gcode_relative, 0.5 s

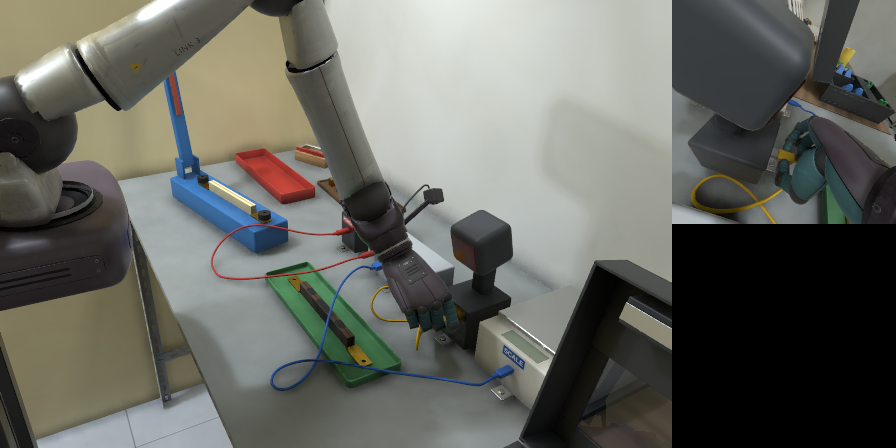R 585 -152 34, 31 -4 -95, -4 -100 2, 2, tips 16 36 107, 18 61 109, 6 45 62, -11 43 56, -22 42 51. Base. Camera 127 -727 583, 38 80 -46, 90 -43 0

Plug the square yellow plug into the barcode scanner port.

G91 G1 X4.2 Y1.8 Z0.4 A0.0 B0.0 C0.0 S0.0
M100 (thumb) 0.8 -0.3 -1.1
M100 (index) 0.5 0.4 -1.3
